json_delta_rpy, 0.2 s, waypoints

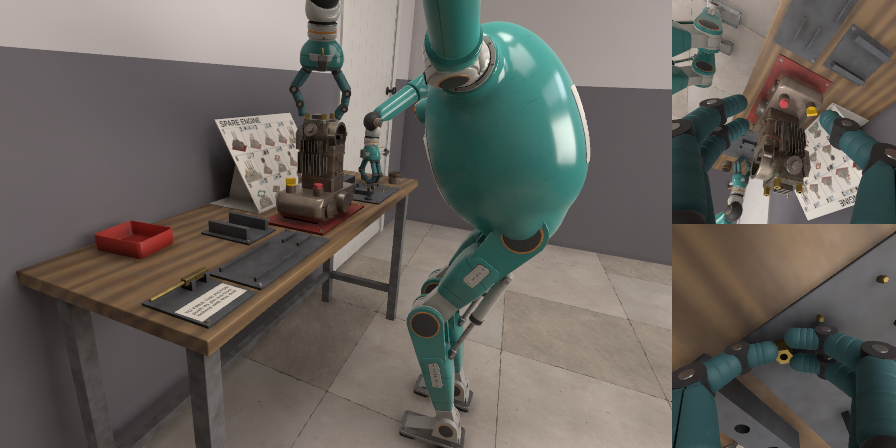R 427 -317 694, 0 0 -100, -84 55 0, 7, tips 0 -13 130, 12 9 131, -12 12 131. L 327 326 1003, 11 -24 -97, 91 42 0, 63, tips 0 41 145, 12 -39 147, -12 -39 147. Base. Camera -89 1158 1063, 38 -86 -33, -91 -42 4

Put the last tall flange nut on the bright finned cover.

{"right": {"position": {"x": 0.0, "y": 0.0, "z": -0.1}, "thumb": {"thumb_x": 0.0, "thumb_y": 0.0, "thumb_z": -1.0}, "index": {"index_x": 0.0, "index_y": -2.0, "index_z": 0.0}, "middle": {"middle_x": 0.0, "middle_y": -1.0, "middle_z": -1.0}}, "left": {"position": {"x": 0.1, "y": -0.3, "z": 0.2}, "thumb": {"thumb_x": 0.0, "thumb_y": 0.1, "thumb_z": 0.0}, "index": {"index_x": 0.0, "index_y": -0.6, "index_z": 0.0}, "middle": {"middle_x": 0.0, "middle_y": -0.2, "middle_z": 0.0}}, "base": {"forward": 0.1, "left": 0.0, "turn_left": 0.0}}
